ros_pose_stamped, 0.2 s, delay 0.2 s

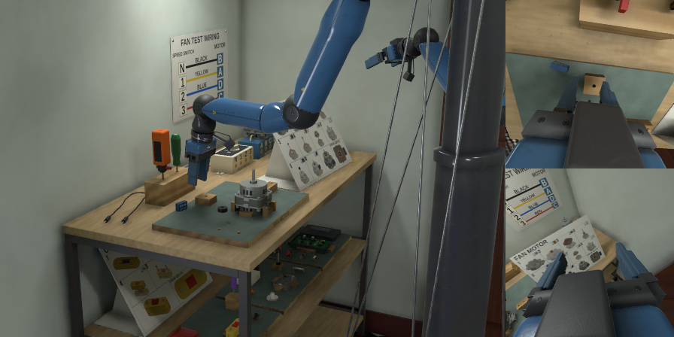R 496 -214 403, 91 0 -42, -1 -100 0, 94. L 521 443 97, 13 8 -99, 54 -84 0, 43. Base. Camera -1265 1230 713, 84 -46 -29, -48 -88 0
right_pose: {position: {x: 0.4959, y: -0.2140, z: 0.4032}, orientation: {x: 0.842, y: -0.003, z: 0.539, w: 0.001}}
right_gripper: {position: 0.0940}
left_pose: {position: {x: 0.5213, y: 0.4426, z: 0.0973}, orientation: {x: -0.957, y: -0.278, z: -0.073, w: 0.021}}
left_gripper: {position: 0.0433}
base: {forward: 0.0000, left: 0.0000, turn_left: 0.000}

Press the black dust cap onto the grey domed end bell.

right_pose: {position: {x: 0.4955, y: -0.2144, z: 0.4033}, orientation: {x: 0.842, y: -0.003, z: 0.539, w: 0.001}}
left_pose: {position: {x: 0.4434, y: 0.4138, z: 0.0722}, orientation: {x: -0.966, y: -0.257, z: -0.012, w: 0.003}}
base: {forward: -0.0001, left: 0.0000, turn_left: 0.000}
